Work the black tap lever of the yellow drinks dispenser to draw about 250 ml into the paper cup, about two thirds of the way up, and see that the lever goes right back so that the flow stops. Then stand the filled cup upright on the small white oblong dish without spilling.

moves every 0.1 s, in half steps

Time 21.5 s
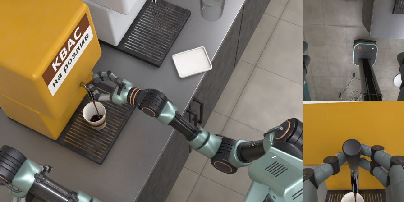C563 R426879459413518545546498589015t500482645i512514646m488514647e538908400 L396836351500600500547500588126t500575645i512426647m488426647e463804315

hold
hold
hold
hold
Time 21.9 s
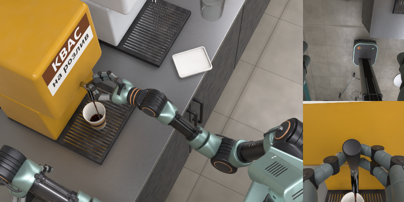C563 R426879459413518545546498589015t500482645i512514646m488514647e538908400 L396836351500600500547500588126t500575645i512426647m488426647e463804315

hold
hold
hold
hold
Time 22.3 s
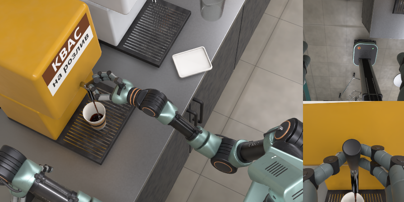C563 R426879459413518545546498589015t500482645i512514646m488514647e538908400 L396836351500600500547500588126t500575645i512426647m488426647e463804315

hold
hold
hold
hold
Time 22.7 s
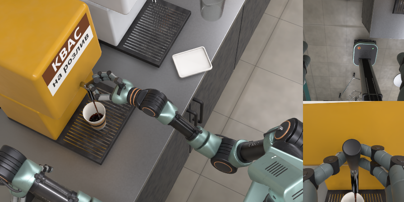C563 R426879459413518545546498589015t500482645i512514646m488514647e538908400 L396836351500600500547500588126t500575645i512426647m488426647e463804315

hold
hold
hold
hold
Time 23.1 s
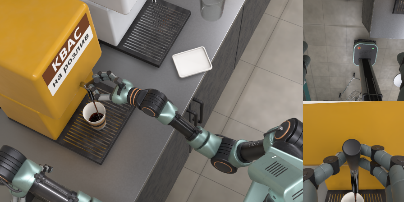C563 R426879459413518545546498589015t500482645i512514646m488514647e538908400 L396836351500600500547500588126t500575645i512426647m488426647e463804315

hold
hold
hold
hold
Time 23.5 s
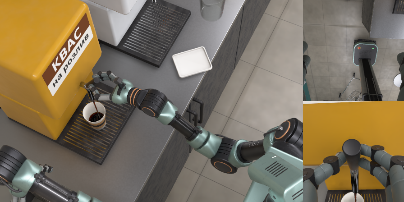C563 R426879459413518545546498589015t500482645i512514646m488514647e538908400 L396836351500600500547500588126t500575645i512426647m488426647e463804315

Ri500492497m500490496
hold
hold
hold
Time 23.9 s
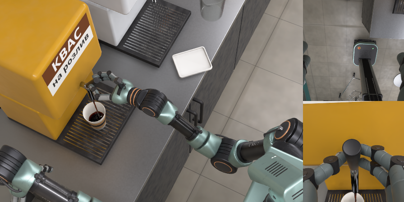C563 R426879459413518545546498589015t500482645i512514646m488514646e538908400 L396836351500600500547500588126t500575645i512426647m488426647e463804315

hold
hold
hold
hold
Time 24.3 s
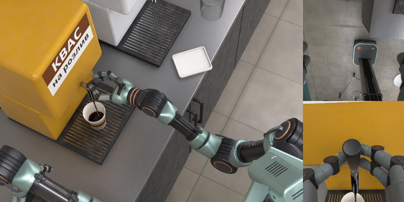C563 R426879459413518545546498589015t500482645i512514646m488514646e538908400 L396836351500600500547500588126t500575645i512426647m488426647e463804315

hold
hold
hold
hold
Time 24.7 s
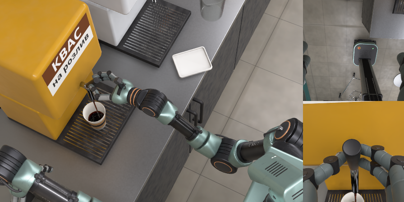C563 R426879459413518545546498589015t500482645i512514646m488514646e538908400 L396836351500600500547500588126t500575645i512426647m488426647e463804315

hold
hold
hold
hold
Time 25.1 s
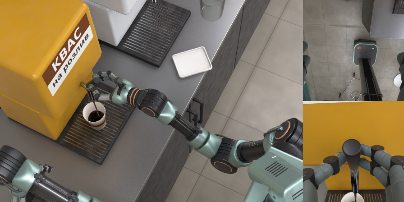C563 R426879459413518545546498589015t500482645i512514646m488514646e538908400 L396836351500600500547500588126t500575645i512426647m488426647e463804315

hold
hold
hold
hold
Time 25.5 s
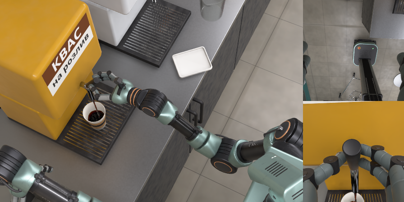C563 R426879459413518545546498589015t500482645i512514646m488514646e538908400 L396836351500600500547500588126t500575645i512426647m488426647e463804315

hold
hold
hold
hold
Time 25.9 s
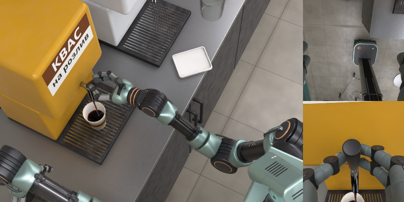C563 R426879459413518545546498589015t500482645i512514646m488514646e538908400 L396836351500600500547500588126t500575645i512426647m488426647e463804315

hold
hold
hold
hold
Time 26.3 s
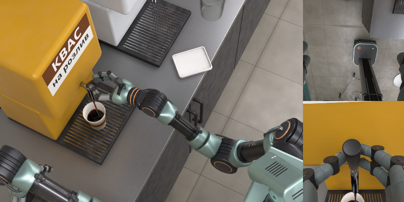C563 R426879459413518545546498589015t500482645i512514646m488514646e538908400 L396836351500600500547500588126t500575645i512426647m488426647e463804315

hold
hold
hold
hold
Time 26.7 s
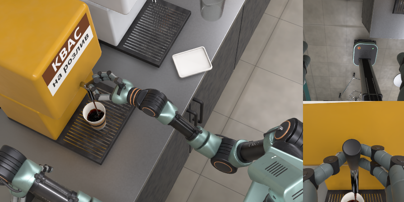C563 R426879459413518545546498589015t500482645i512514646m488514646e538908400 L396836351500600500547500588126t500575645i512426647m488426647e463804315

hold
hold
hold
hold
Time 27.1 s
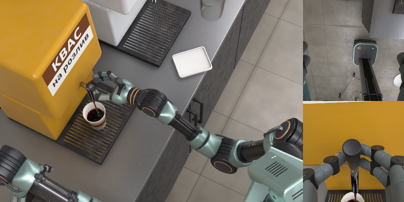C563 R426879459413518545546498589015t500482645i512514646m488514646e538908400 L396836351500600500547500588126t500575645i512426647m488426647e463804315

hold
hold
R500494500495500495500
R495492503493500488500
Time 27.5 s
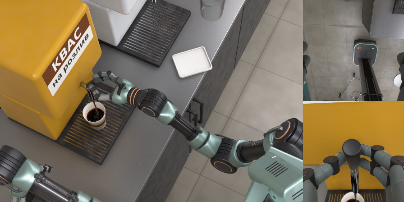C563 R426879459413519545546499589015t500482645i512514646m488514646e538907400 L396836351500600500547500588126t500575645i512426647m488426647e463804315

R490488506489500479500
R486486507486500472500
R484486508483500469500
R481486510481500467500
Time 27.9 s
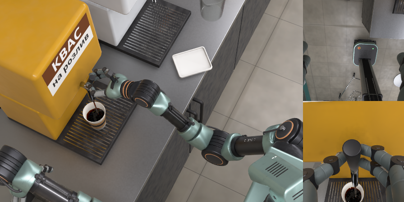C563 R423878461418539542545499589015t500482645i512514646m488514646e529899405 L396836351500600500547500588126t500575645i512426647m488426647e462804315

R481488512481500467500
R481490512481500467500
R483492510483500469500
R484492508486500472500
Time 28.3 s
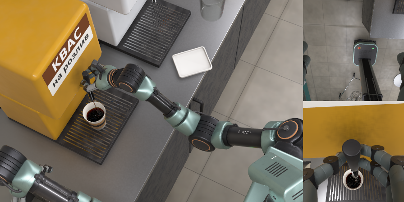C563 R419876463430562535545500589015t500482645i512514646m488514646e519884413 L396836351500600500547500588126t500575645i512426647m488426647e462804315

R488494505489500479500t500513495i500493498
R495496505493500488500
R497496503497500495500
hold
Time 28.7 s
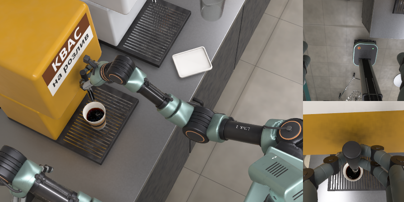C563 R417876463438572531545500589015t500482645i512514646m488514646e515876416 L396836351500600500547500588126t500575645i512426647m488426647e463804315

hold
hold
R500498502t500506498i500497499m500494498
R500498502501500504500t500501500i500501500m500499500
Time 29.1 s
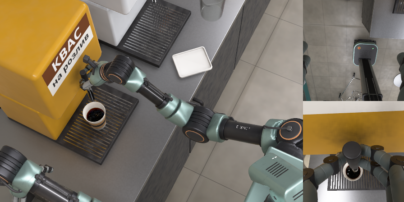C563 R417876463438572531545500589015t500482645i512514646m488514646e515876416 L396836351500600500547500588126t500575645i512426647m488426647e462804315

Rt500499500i500502500m500502500
Rt500497500i500503500m500503500
Rt500497500i500504500m500504500
R502496499t500492500i500510500m500510500
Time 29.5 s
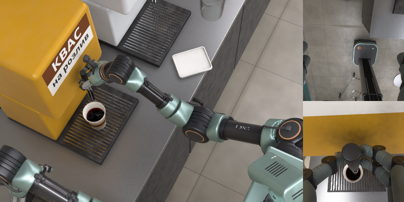C563 R417876464437571532545500589021t500479645i512517646m488517647e515876416 L395836351500600500547500588126t500575645i512426647m488426647e462804315

R516486492501500502500t500484500i500517500m500517500
R533474483t500478500i500524500m500523500
R550470473502498507500t500474500i500527500m500526500
R561482469506498510500t500473500i500528500m500528500
